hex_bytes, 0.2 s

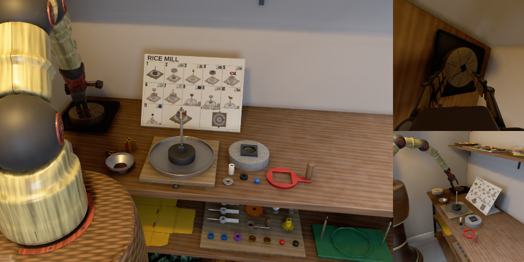R -455 747 1343, -11 83 54, -17 -55 82, 70. Base. Camera 840, 1 54 84, 100 -1 0

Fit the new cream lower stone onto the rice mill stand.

81983F75473E802801792800800800
